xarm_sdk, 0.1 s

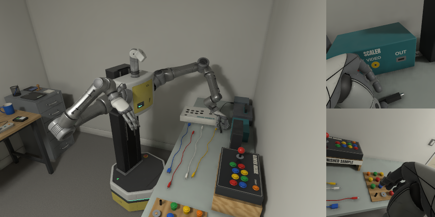R 382 -381 333, 18 18 -97, 94 -33 12, 104, tips 9 -10 133, 25 112 135, 7 113 135, -11 113 131. L 638 308 16, 17 -37 -91, -90 -43 1, 9, tips 17 -32 122, 19 -69 123, 6 -47 80, -11 -43 71. Base. Camera 1080 -1024 904, -53 71 -47, 80 60 -1
right.set_servo_cartesian([381.7, -381.0, 333.1, 173.2, -13.0, 72.2])
right.set_gripper_position(850)
right.move_thumb(8.8, -10.0, 133.1)
right.move_index(24.9, 112.3, 134.9)
right.move_middle(6.5, 112.7, 135.3)
right.move_ring(-11.4, 113.1, 131.3)
left.set_servo_cartesian([638.3, 308.4, 16.4, 179.5, -24.0, -64.4])
left.set_gripper_position(76)
left.move_thumb(16.7, -32.5, 122.4)
left.move_index(18.5, -69.0, 123.3)
left.move_middle(6.3, -47.0, 80.3)
left.move_ring(-10.8, -43.3, 71.3)
base.move(0.0, 0.0, 0.0)

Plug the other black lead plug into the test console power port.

right.set_servo_cartesian([381.1, -380.9, 333.4, 173.2, -12.9, 72.2])
right.move_thumb(8.8, -9.9, 133.1)
left.set_servo_cartesian([639.8, 306.3, 3.7, 180.0, -23.8, -65.2])
left.move_thumb(16.6, -32.6, 121.8)
left.move_index(17.9, -68.9, 123.2)
left.move_middle(6.2, -47.0, 80.4)
left.move_ring(-10.7, -43.2, 71.9)
base.move(0.1, 0.1, 0.0)
